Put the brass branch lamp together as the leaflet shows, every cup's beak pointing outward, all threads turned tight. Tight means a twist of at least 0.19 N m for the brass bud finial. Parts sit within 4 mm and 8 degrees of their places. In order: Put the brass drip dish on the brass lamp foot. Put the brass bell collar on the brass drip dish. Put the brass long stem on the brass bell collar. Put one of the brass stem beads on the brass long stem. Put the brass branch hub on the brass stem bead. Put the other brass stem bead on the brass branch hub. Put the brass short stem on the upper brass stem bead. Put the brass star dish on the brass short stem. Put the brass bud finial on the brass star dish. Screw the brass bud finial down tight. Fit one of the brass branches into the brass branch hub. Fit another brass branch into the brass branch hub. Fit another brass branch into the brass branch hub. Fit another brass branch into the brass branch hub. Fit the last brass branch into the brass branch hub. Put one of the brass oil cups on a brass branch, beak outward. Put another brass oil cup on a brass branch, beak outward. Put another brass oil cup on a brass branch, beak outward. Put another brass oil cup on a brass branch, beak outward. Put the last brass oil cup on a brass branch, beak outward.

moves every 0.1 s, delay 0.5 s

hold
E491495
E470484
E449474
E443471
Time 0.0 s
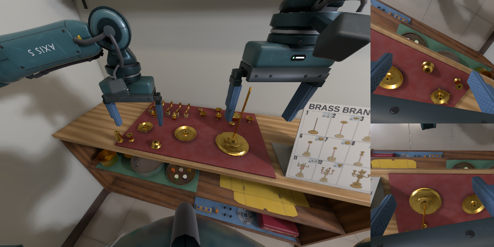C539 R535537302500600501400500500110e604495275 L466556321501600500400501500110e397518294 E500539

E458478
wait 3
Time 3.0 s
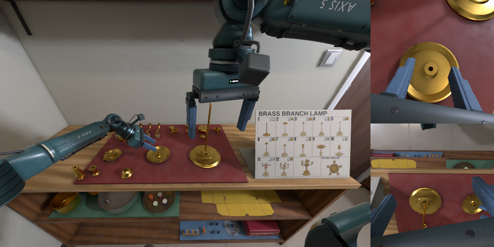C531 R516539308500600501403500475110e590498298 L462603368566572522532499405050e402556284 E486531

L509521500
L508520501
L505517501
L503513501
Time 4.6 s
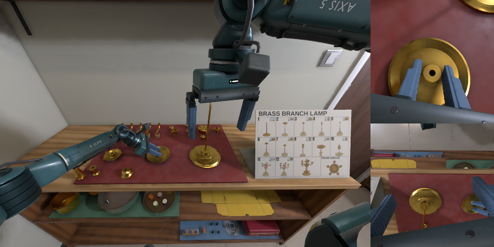C531 R516540308500600501403500475110e590498298 L466615368566572522532500405024e406562285 E486531

L500482499
L500470495501498500500
L500464487500497500500
L500461478500497499500
L501460470500497499500e470473483
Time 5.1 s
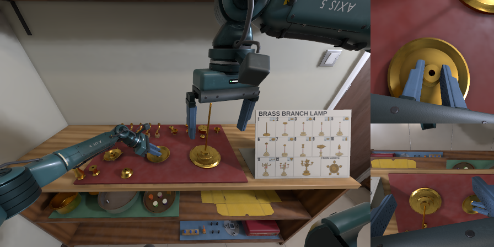C531 R516540308500600501403500475110e590498298 L466615368566572522532500405024e406562285 E486531

L501462465500497499500
L502463462500497500500
L502465461499498500500
L502466460499498499500
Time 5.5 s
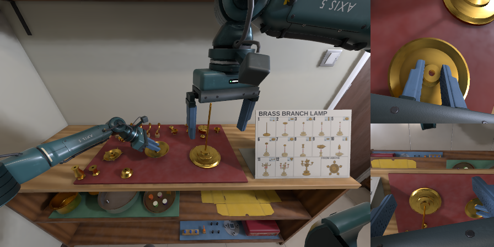C531 R516540308500600501403500475110e590498298 L466600362565572525536500407024e397554281 E486531

L501467460500497499500
L501467460500497500500
L502466460499497500500
L502466461500497499500
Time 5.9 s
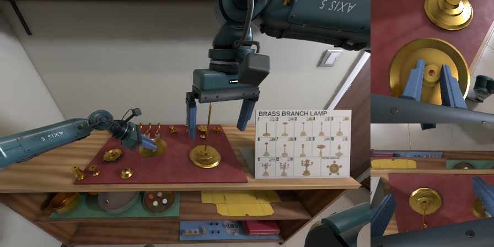C531 R516540308500600501403500475110e590498298 L467584346563572528540501408024e385542271 E486531

L502467461500496499500
L501468463500496500500e491481477
L501474470500497500500e494483481
L501481478500497500500
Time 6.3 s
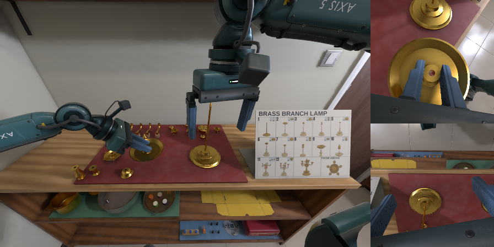C531 R516540308500600501403500475110e590498298 L467571331562572531544501410024e379536263 E486531

L501489489
L500495497
hold
hold
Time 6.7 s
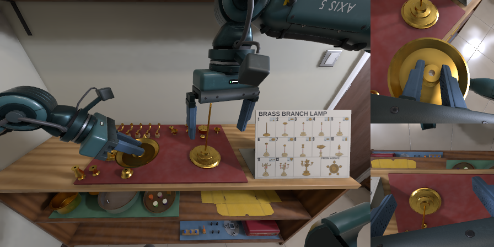C531 R516540308500600501403500475110e590498298 L467556313560572535550501413024e373527251 E486531

hold
B501501494
B504502484
B507502472
B509503461
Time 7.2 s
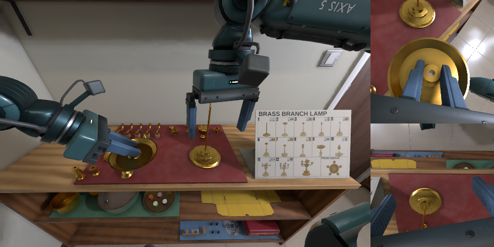C531 R516540308500600501403500475110e590498298 L468554310559572536551501414024e372525249 E486531

B511504452
B514505443
B515506436
B516506430
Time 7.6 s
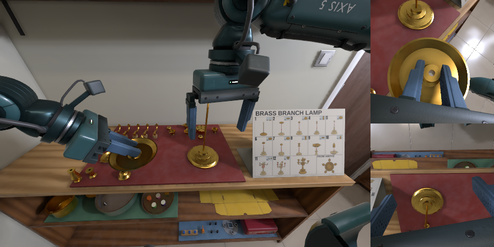C531 R516540308500600501403500475110e590498298 L468554310559572536551501414024e373525249 E486531

B517506427
B518506424
B519506423
B518506425
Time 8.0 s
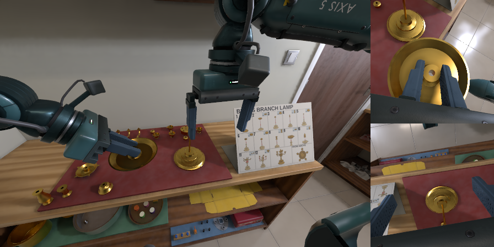C531 R516540308500600501403500475110e589498300 L468554310559572536551501414024e372525245 E486531

B517506429
B516506433
B514505439
B512504447
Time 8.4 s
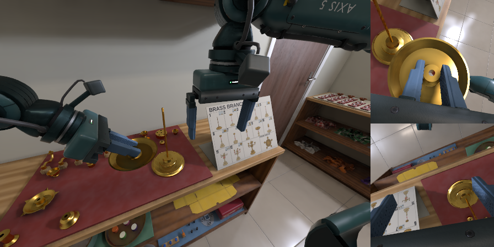C531 R516540308500600501403500475110e588498300 L468554310559572536551501414024e372525244 E486531

B510504456
B508503466
B506502477
B503501489
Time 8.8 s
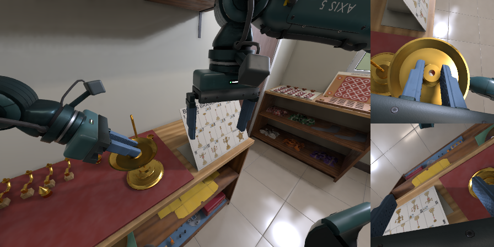C531 R516540308500600501403500475110e589498300 L468554310559572536551501414024e372525245 E486531

hold
hold
B500500500 E503500
E520503
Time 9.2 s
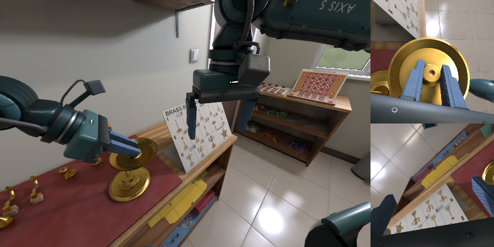C531 R516540308500600501403500475110e590498299 L468554310559572536551501414024e372525247 E486531

E550507
E583512
E608515
E615517
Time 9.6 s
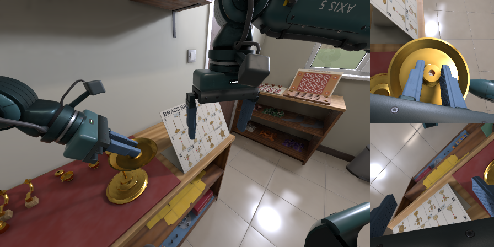C531 R517540308500600501403500475110e590498298 L468554310559572536551501414024e373525249 E486531

E605515
E577511
hold
hold
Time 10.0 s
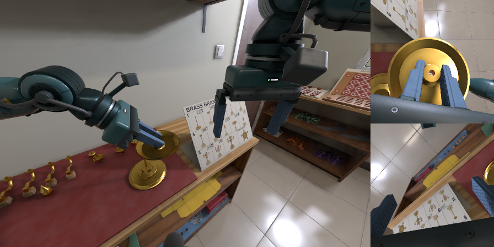C534 R539539299500600501400500505110e607497269 L493553316567572517523501403024e384524285 E503534

hold
hold
hold
hold
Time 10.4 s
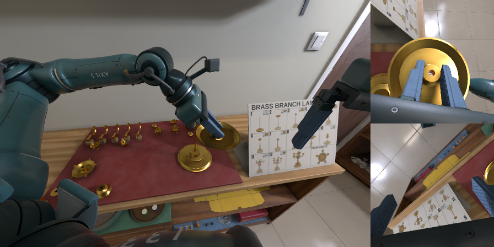C537 R562538281501600500408500540110e614496228 L525552312569572492487501401024e412523323 E524537

hold
L494492499500499500500
L488484498500497500500
L481476497500495499500
L477470497500495499500
L475467497499494500500
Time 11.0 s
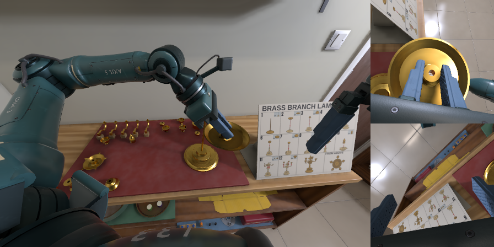C537 R564538278501600500410500543110e614496224 L528552311568572489484501401024e416523326 E526537

L476468497499494500500
L480474498500495500500
L486481499500496500500
L493490500
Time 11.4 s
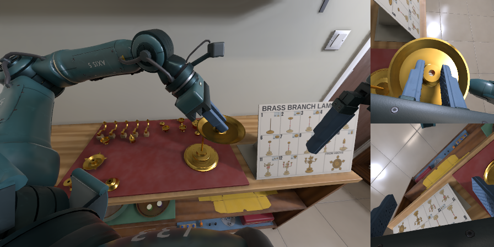C537 R564538278501600500410500543110e614496224 L520542310569572493490501401024e409521322 E526537

L498497500500499500500
hold
hold
hold
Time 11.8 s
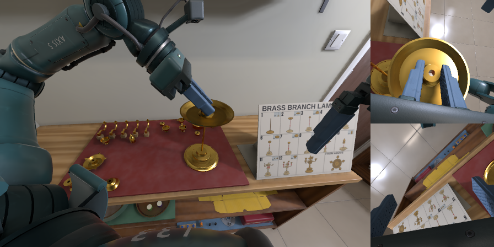C537 R564538278501600500410500543110e614496224 L512531309570572498497500400024e404520318 E526537

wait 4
L506500505
L514500512
L521501518e519493510
L525501522e521493511
L522501519e518494509
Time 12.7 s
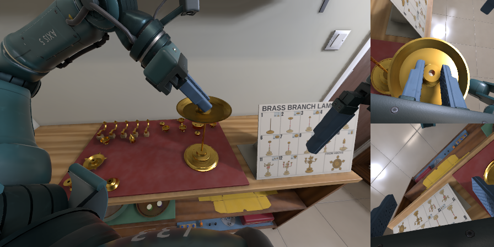C537 R564538278501600500410500543110e614496224 L511530309570572499498500400024e403520317 E526537

L516500514
L508499508
hold
L500499500
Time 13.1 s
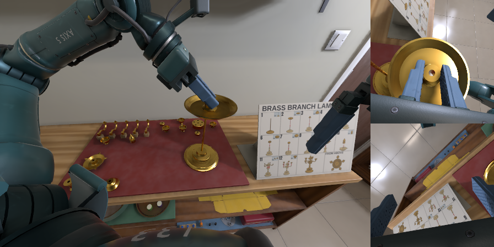C537 R564538278501600500410500543110e614496224 L518531315569572499498500400024e410517321 E526537

hold
hold
hold
hold
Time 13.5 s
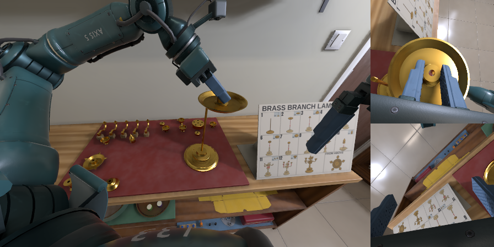C537 R564538278501600500410500543110e614496224 L524531321569572499498500400024e414517323 E526537

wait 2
L497501511
L495502523
L494503530
L494504532
L494506531
L495507528
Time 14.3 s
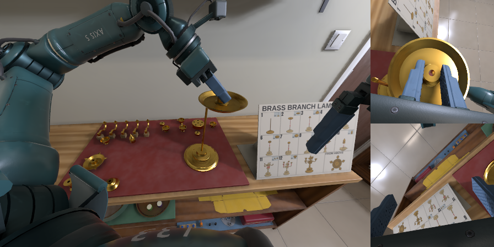C537 R564538278501600500410500543110e614496224 L523531322570572499499500400024e413517323 E526537

L496508521
L498508513
L499507506
L499505502
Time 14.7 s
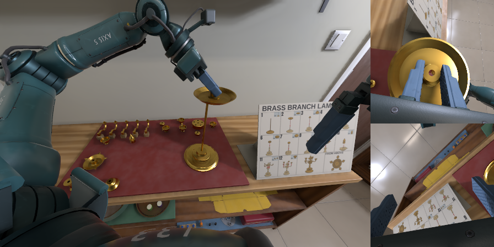C537 R564538278501600500410500543110e614496224 L521533334570572499498500400024e413520324 E526537

L499504500
L500503500
L500504500
L500504499
